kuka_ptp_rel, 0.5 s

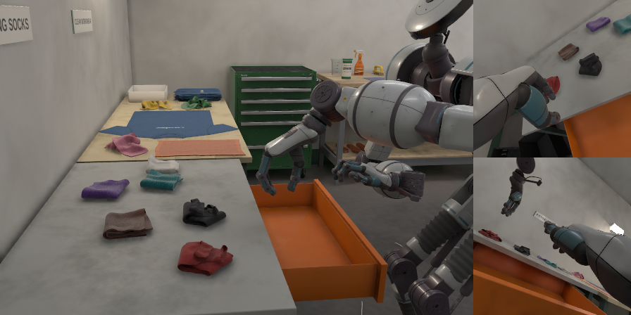R joints 34 33 -81 137 -86 -87 78, 413 1 844, 86 -2 -51, 51 -8 86, 0, tips 83 117 98, 33 100 130, 7 106 138. L joints 119 66 -88 125 56 -75 67, 684 259 975, 0 0 -100, -100 -7 0, 34, tips 21 -31 153, 30 -85 154, 6 -85 155. Torso joints 394. Base. Camera 947 1321 1394, -13 -94 -30, -99 13 1

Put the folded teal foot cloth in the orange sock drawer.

R: PTP_REL {A1 10.73, A2 2.14, A3 11.93, A4 3.74, A5 27.94, A6 3.26, A7 -8.73}
L: PTP_REL {A1 -0.07, A2 0.02, A3 -0.04, A4 0.03, A5 -0.07, A6 0.05, A7 0.04}
L: GRIP(33.8)
